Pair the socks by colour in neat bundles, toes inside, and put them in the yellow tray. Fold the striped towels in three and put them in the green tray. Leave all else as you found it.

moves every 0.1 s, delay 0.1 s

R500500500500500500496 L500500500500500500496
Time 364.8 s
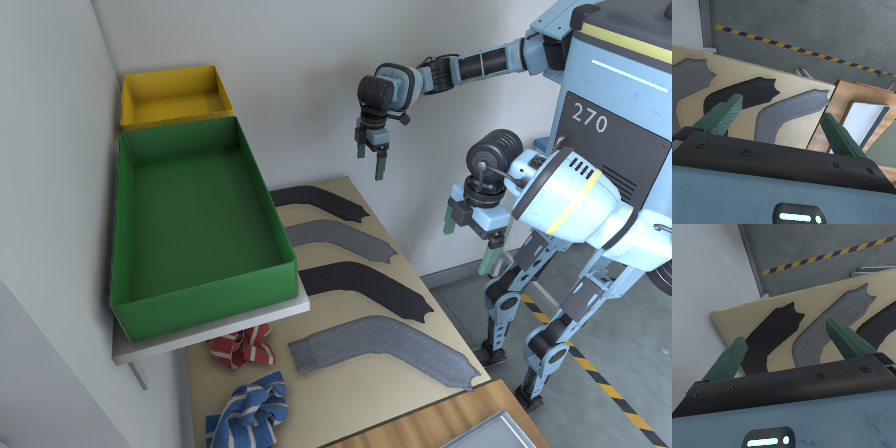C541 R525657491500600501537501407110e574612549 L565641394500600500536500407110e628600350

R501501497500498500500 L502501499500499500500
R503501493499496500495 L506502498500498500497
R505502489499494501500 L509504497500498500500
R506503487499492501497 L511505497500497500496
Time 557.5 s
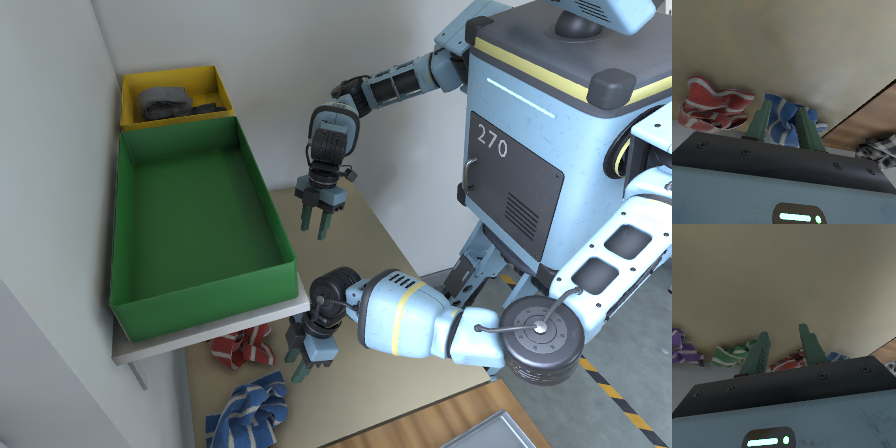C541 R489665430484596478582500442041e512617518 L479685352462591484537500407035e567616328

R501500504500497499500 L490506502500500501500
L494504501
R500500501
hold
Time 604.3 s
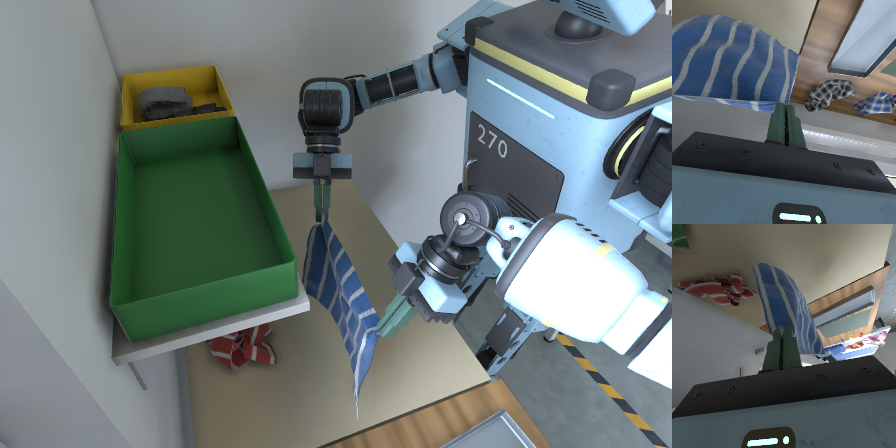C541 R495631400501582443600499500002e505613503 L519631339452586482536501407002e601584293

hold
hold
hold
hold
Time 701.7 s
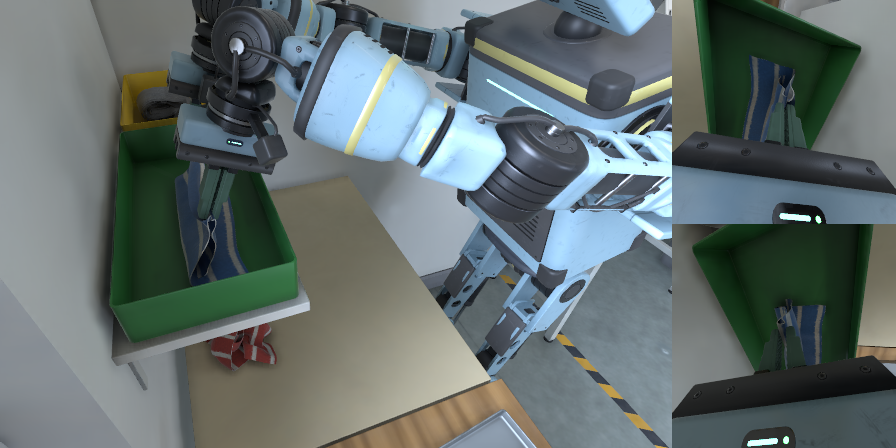C541 R445588395467593487587536534009e503560464 L462586351466593486414463466002e552561342

R513519503503500490500 L514519502504500490500
R511518502504500490500 L511518503503500491500
R509518501504500491500 L508517501503500491500
R506517500503500492500 L506517500503500491500
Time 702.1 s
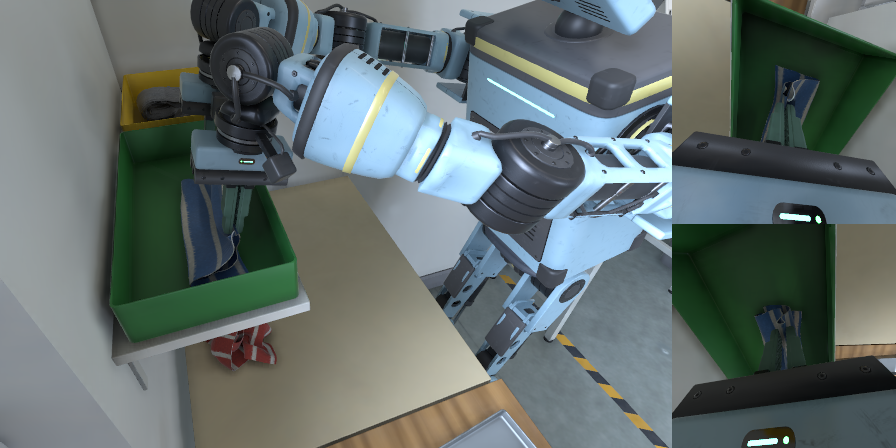C541 R450596396481598492591521536009e503564461 L467594352479597491409478464002e551564343

R504517500503500493500 L504518500503500492500
R502516499502500496500 L501516499
R500514498 L500513498
R500508499 L500508498500500499500
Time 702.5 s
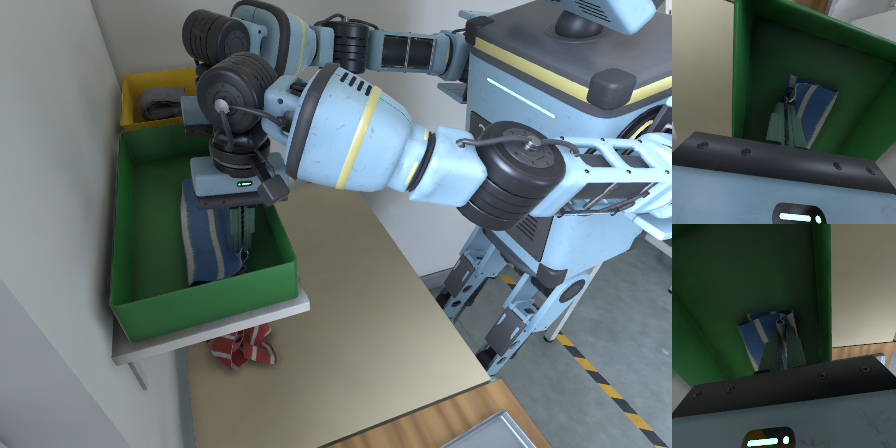C541 R452603396489599496592512537009e504567458 L468601352488599495408487463002e550567345

hold
hold
hold
hold
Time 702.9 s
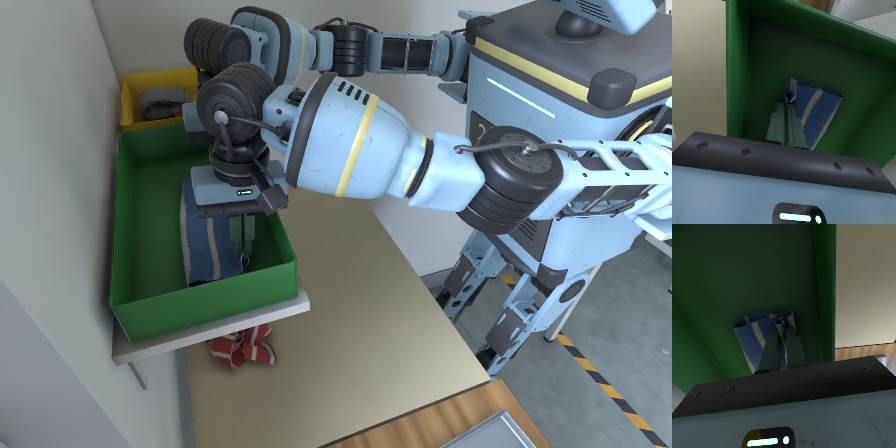C541 R452604396488599495592512537009e503567458 L469603351489599495408488463002e549567346

R502495501500500499500
R503489501500500498500 L501499500
R504488502501500498500 L501498500
R506490502501500498500 L501498500
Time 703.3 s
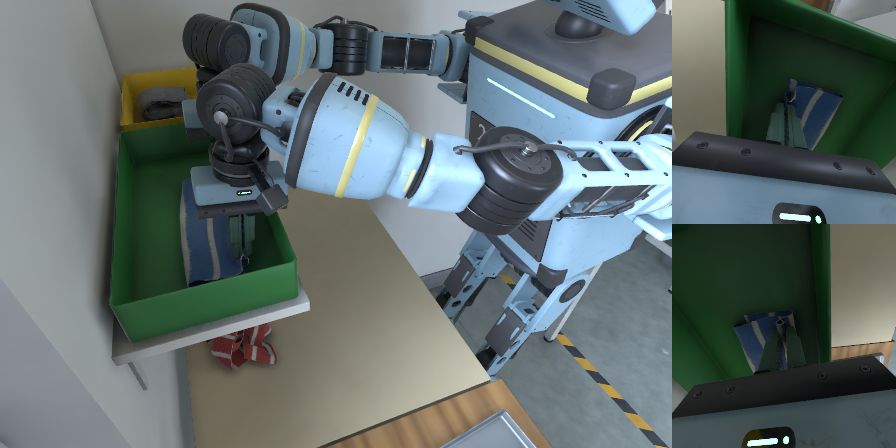C541 R453601396490599496592511537009e504565457 L469602351489599495408488463002e549567345

R505497502501500498500 L501499501
R504503502501500497510 L501499501500500500510
R501504501 L502499501500500500507
R498501499 L503499500500499499511
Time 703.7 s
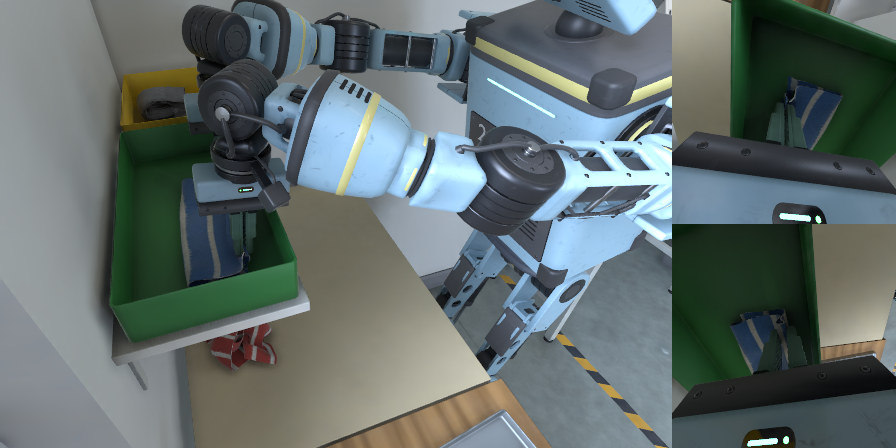C541 R455601397494600497593507537019e504565457 L469602352489599495408488464012e550567344

R498500498 L504499500
R498499499500500501500 L503498501501500499511
R499494499499500503500 L502492501500500501500
R499487500498500505503 L502485501499500504500
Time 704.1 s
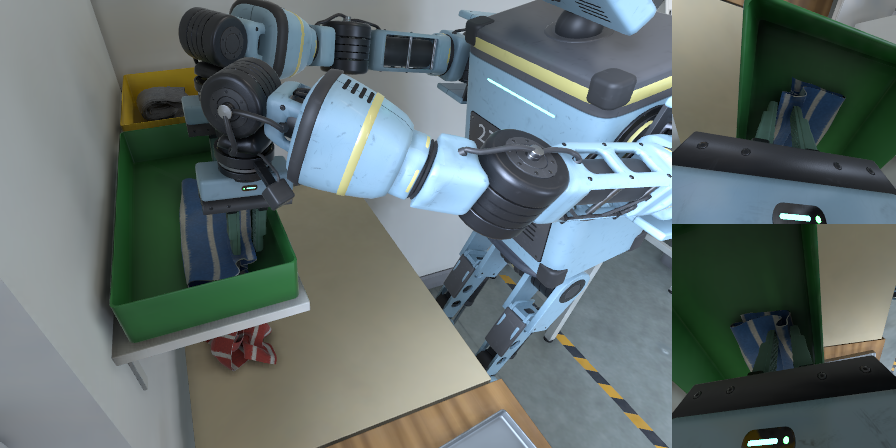C541 R454600397493600497593508537019e504565457 L470601352490599496408489463020e550567343

R500480501497500508500 L503478501498500506500
R500476501496500511500e494490522 L502475501497500508500
R498475500495500513500e495489523 L500473500496500511500
R497476501495500514500 L499475499495500513503e511490481
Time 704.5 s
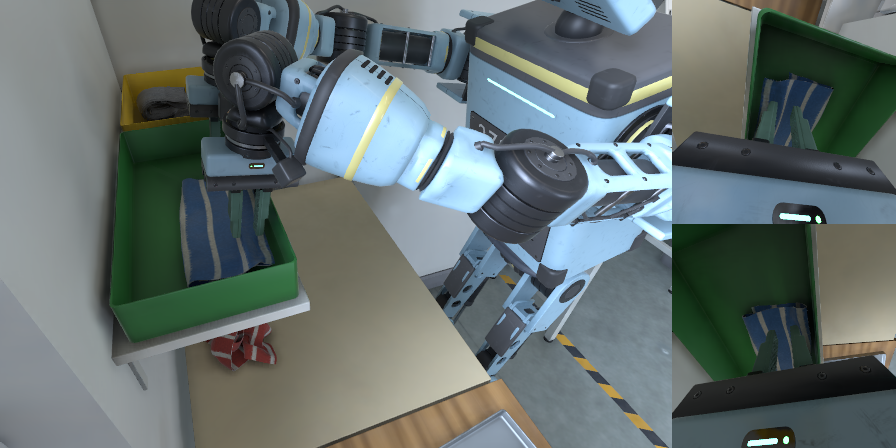C541 R454591397479597492591523536022e502561465 L471591352479597491410477463020e554563337

R498481501495500512500 L499480498495501512500
R498485500496500510500 L499484498496501510500
R498488500497500509500 L499488499497500509500
R498487501497500509500 L499487499497500509500
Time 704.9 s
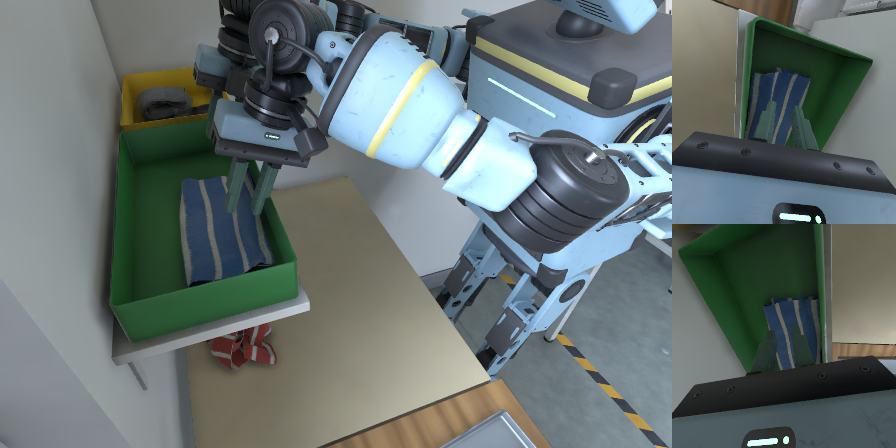C541 R453583397462591485585541534022e501559472 L471582352462591485415459466023e558561330

R498488501496500509500 L499487499497500509500
R498489501497500508500 L499488499497500509500
R499493500498500505500 L499493499
hold
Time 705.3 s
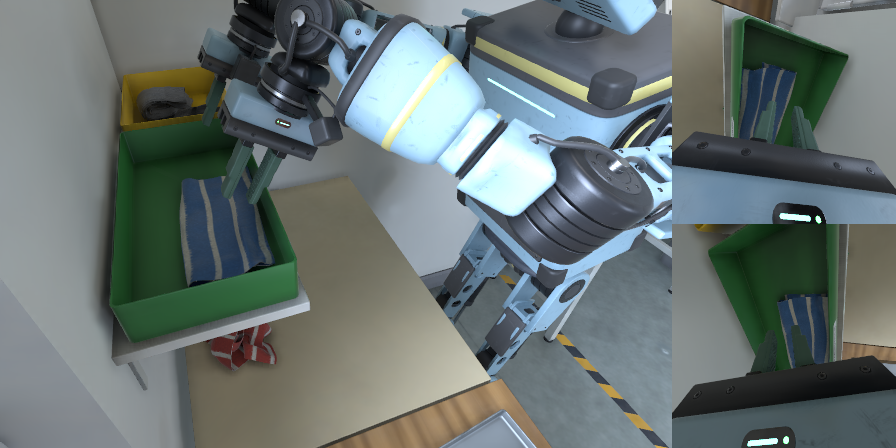C541 R452578397452585480579552532022e500558477 L470577351451585480421447469023e560560327

L499501500500500500500
hold
R501502500501500499500 L501502500500500499500
R502510499503500494500 L501509499502500495500
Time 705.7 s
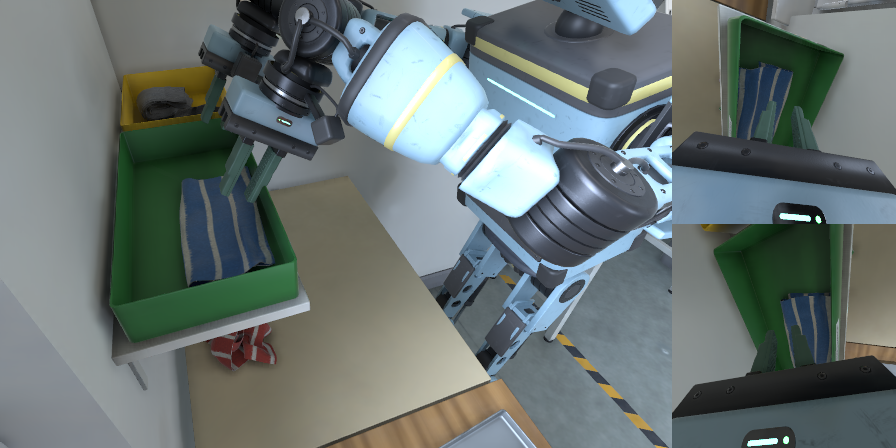C541 R452578397451585480579553531022e500558476 L470577351451585480421447469023e560560327

R502520497504500489500 L501519499504500489500
R502529496505500485500 L501528498506500485500
R502532497506500483500 L501531498506500484500
R503530497506500485500 L501529499505500485500
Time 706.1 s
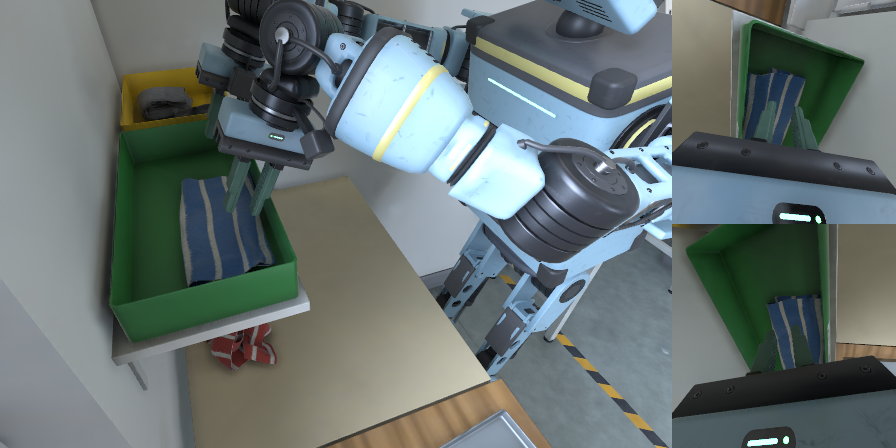C541 R453588396467593486587536534022e501562468 L471586350466593487413464465023e556564332

R503527498505500488500 L501526500504500487500
R501524499503500491500 L500523499503500491500
R500521500502500494500 L499520499502500494500
R500519500502500496500 L499519499502500495500
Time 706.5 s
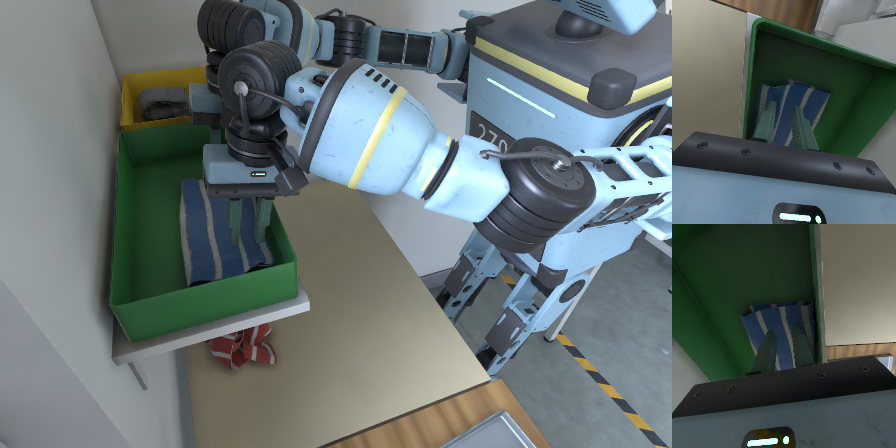C541 R454599395484598493591518536022e502566461 L471597350483598493409481464023e552567338

R500517500501500496500 L499517500502500496500
R499513500501500497500 L499512500
R499508499 L500508500500500499500
L500504500500500499500
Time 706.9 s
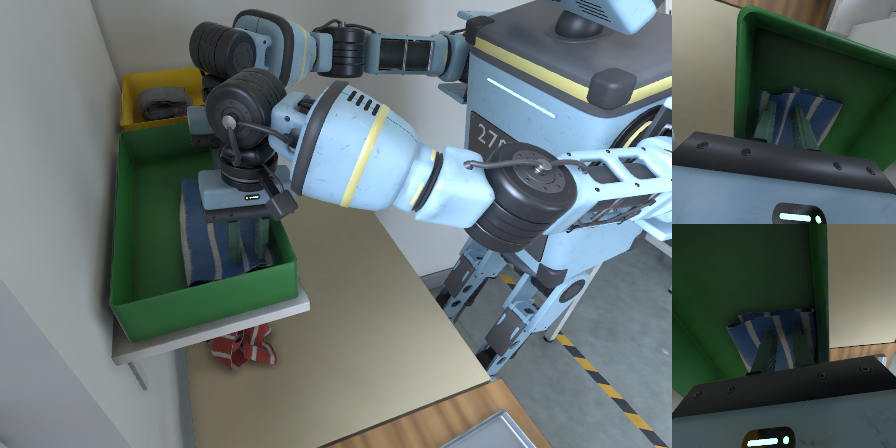C541 R453606395488599495592513537022e503569459 L470604350488599495408487463023e551570340

R501501500500500499500
hold
R499501500500500500500
L500501500500500500497
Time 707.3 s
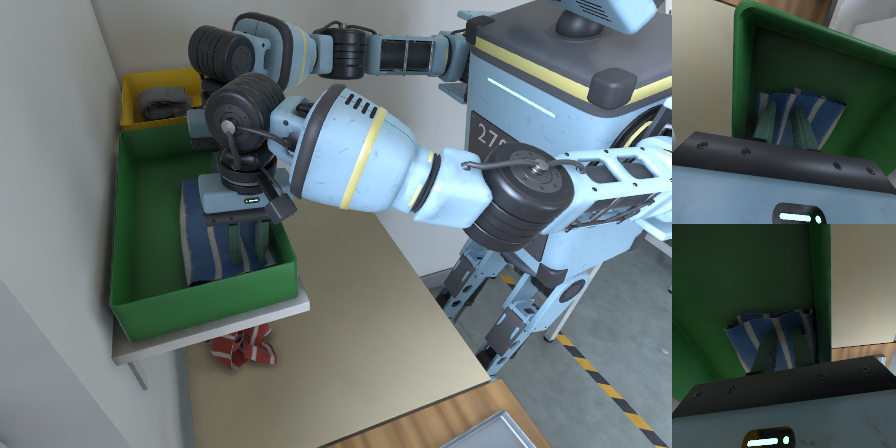C541 R454606395489599495592512537022e503569459 L471605350489599495408488463023e551569340

R500502500
hold
R499502500
hold
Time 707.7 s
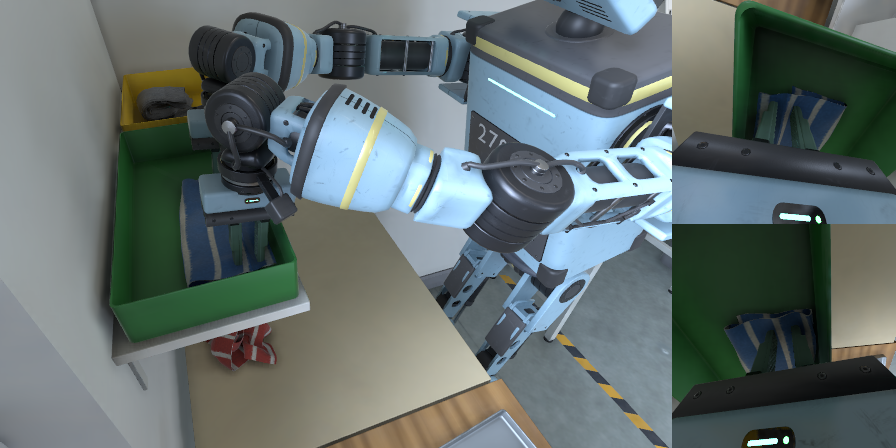C541 R454606395489599495592512537022e503569459 L471605350489599495408488463020e551569340

hold
L499501499500500500503
L499502499
hold
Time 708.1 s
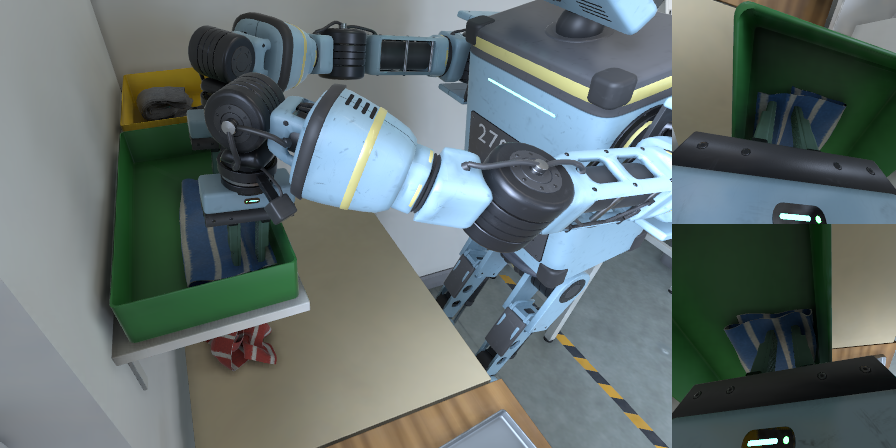C541 R454606395489599495592512537022e503569459 L471605350489599495408488463023e551569341

L500503500500500500497
hold
hold
hold
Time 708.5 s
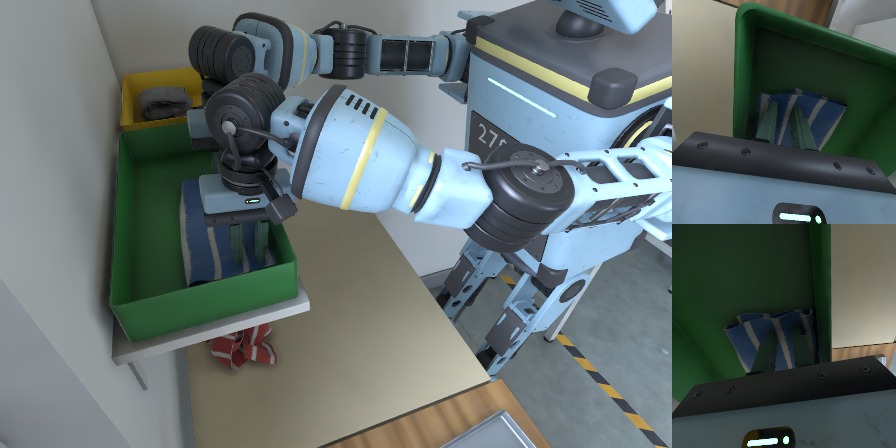C541 R454606395489599495592512537022e503569459 L471605350489599495408488463019e551570340

hold
R495502498 L495502498
R490502496 L492502497500500501500
R487502495 L490502496499500502503
R487503495 L489501496
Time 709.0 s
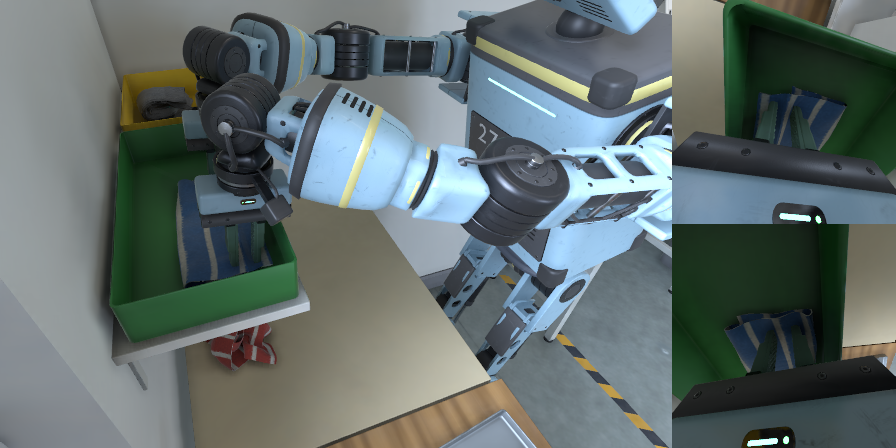C541 R451606394489599495592512537022e505568453 L469605349488599495408487463023e550569343

R489503496 L491502497500500501497
R491502497500500501503 L493501497
R495498498 L495496498499500501504
R498493499 L497491499499500501506
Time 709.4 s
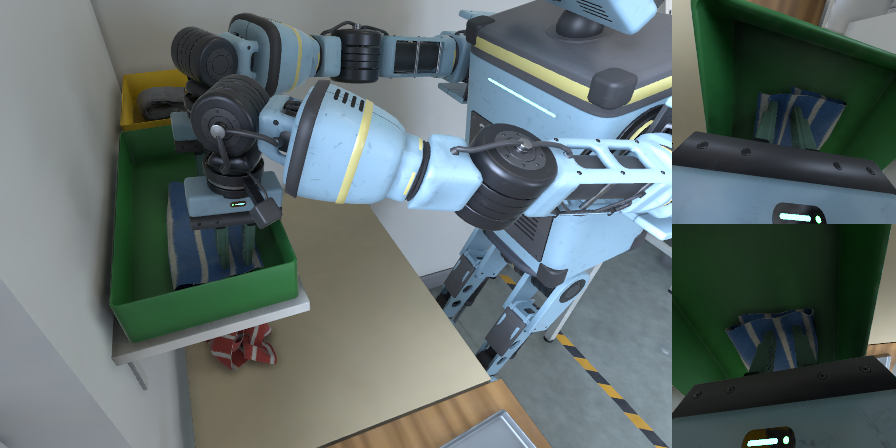C541 R448606393489599496592512537025e510566446 L466604348487599495408486464021e548567348

R499488500499500502500 L500488500
R502487501499500501503 L503488501
R508492503501500498500 L507492502501500498500
R512497504502500496500 L510496503502500495504
